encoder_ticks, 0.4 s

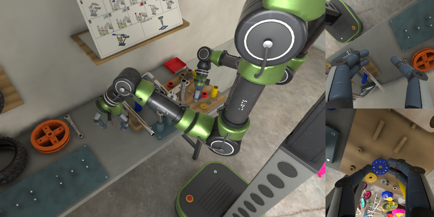R joints -10 -1 82 37 -96 69, 405 -96 40, 0 0 -100, 50 -86 0, 34, tips 0 -26 145, 12 26 147, -12 25 147. L joints 25 -6 121 -16 -77 -157, 420 413 234, 0 0 -100, 64 77 0, 49, tips 0 34 146, 12 -32 147, -12 -32 146. Torso joints 795. Base. Camera -62 656 960, 44 -46 -77, -69 -72 4
1933,2036,2985,2471,960,2831,34,0,-26,145,12,26,147,-12,25,147,2336,1975,3420,1868,1170,263,49,0,34,146,12,-32,147,-12,-32,146,795,0,0,2048

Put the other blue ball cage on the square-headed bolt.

1879,1962,3164,2503,903,2900,20,0,-18,143,12,18,145,-12,20,146,2336,1974,3421,1869,1170,263,49,0,34,146,12,-33,147,-12,-33,146,795,0,0,2048
